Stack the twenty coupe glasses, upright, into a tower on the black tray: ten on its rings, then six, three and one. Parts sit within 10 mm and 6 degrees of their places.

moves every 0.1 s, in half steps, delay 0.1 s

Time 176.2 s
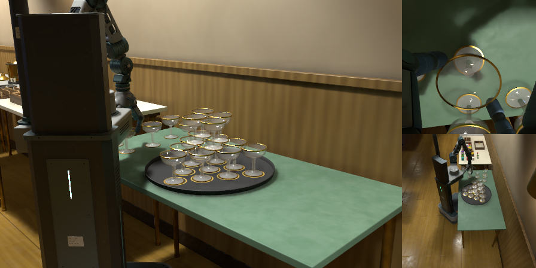C515 R418612673500600500403500522083t500448657i626500636m500550658r374500636e399481650

Rt500505499
Rt500505499
hold
R500498500
R501490498
R503476497
R511456494
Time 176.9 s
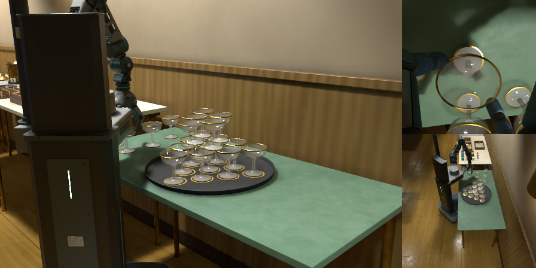C515 R419609673500600500403500522083t500448657i626500636m500550658r374500636e398480648

R521438487500502500500e462482440
R541428474500506500500e465482435
R560424461500510500500
R575430456500520500500
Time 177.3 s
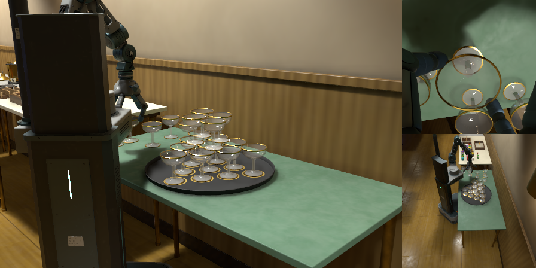C515 R426595667500600501404500526083t500448657i626500636m500550658r374500636e391475636

R579436453498528499500
R578436451498532499500
R580436449499534502500
R582438450499536502500
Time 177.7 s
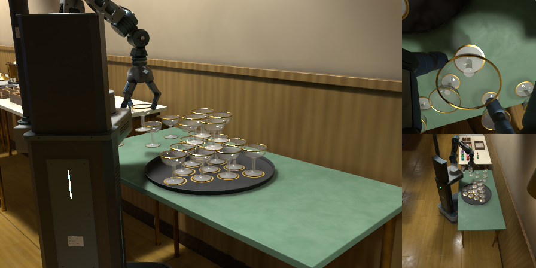C515 R443581657500600500412500547083t500448657i626500636m500550658r374500636e391473633

R579438451498538499500
R578436451498538499500
R578436451500536500500
R580438449500536500500
